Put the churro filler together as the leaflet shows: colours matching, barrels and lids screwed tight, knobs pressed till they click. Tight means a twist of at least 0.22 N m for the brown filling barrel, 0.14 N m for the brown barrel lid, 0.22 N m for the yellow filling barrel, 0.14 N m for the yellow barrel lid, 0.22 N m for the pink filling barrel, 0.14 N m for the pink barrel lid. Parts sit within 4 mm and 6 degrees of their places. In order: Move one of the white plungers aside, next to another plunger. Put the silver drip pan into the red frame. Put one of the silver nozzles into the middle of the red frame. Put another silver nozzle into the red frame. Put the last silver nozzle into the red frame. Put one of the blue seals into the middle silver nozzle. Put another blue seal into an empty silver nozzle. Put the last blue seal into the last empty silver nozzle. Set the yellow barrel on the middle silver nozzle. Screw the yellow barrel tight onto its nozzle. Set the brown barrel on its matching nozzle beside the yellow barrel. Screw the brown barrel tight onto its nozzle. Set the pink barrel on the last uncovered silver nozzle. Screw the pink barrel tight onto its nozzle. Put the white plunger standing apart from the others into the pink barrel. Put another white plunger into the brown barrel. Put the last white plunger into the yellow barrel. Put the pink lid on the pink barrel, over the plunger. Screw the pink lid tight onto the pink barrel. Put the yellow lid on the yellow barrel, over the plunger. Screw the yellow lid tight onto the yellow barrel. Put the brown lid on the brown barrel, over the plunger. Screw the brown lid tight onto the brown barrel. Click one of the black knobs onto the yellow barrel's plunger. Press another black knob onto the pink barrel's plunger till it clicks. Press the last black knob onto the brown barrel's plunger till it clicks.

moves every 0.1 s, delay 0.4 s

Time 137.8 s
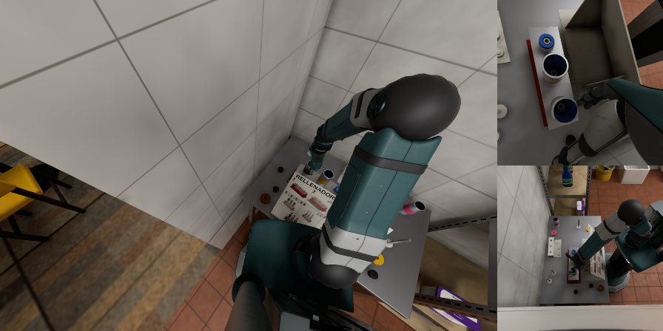C559 R577673359499580560502560420087t515493624i524591627m506600625e560544297

R507500500500443500500i500503499
R507500502500443500500
R505500503500442500500
R504500504500442500500
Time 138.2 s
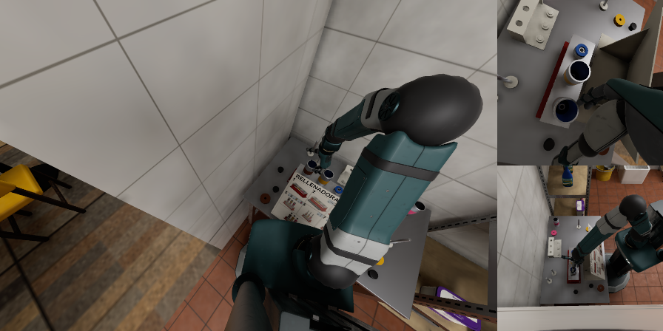C559 R577671357460580545553560440090t515493624i524598626m506600625e563543296

R502500504501442500500
R501500504500443500500
R499500504500443500500
R498500503500443500500
